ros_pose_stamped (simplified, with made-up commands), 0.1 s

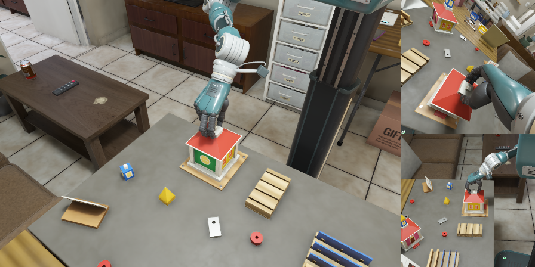R 355 -112 888, 0 2 -100, 97 25 0, 31, tips 15 24 124, 23 71 126, 6 71 125, -10 42 56, -22 42 51. Base. Camera 782 314 1425, -48 -55 -68, -75 67 -1
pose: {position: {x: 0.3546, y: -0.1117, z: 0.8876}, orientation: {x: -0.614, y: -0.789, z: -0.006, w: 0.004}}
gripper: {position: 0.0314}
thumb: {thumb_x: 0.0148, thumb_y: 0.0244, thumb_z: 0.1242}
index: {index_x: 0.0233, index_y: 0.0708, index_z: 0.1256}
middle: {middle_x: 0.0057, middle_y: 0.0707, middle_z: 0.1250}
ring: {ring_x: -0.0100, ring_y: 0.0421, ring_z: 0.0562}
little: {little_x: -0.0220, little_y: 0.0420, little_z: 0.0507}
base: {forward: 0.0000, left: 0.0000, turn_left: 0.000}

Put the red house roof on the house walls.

pose: {position: {x: 0.3544, y: -0.1119, z: 0.8843}, orientation: {x: -0.614, y: -0.789, z: -0.006, w: 0.004}}
gripper: {position: 0.0169}
thumb: {thumb_x: 0.0158, thumb_y: 0.0484, thumb_z: 0.1173}
index: {index_x: 0.0226, index_y: 0.0568, index_z: 0.1224}
middle: {middle_x: 0.0054, middle_y: 0.0578, middle_z: 0.1209}
ring: {ring_x: -0.0100, ring_y: 0.0431, ring_z: 0.0552}
little: {little_x: -0.0213, little_y: 0.0412, little_z: 0.0510}
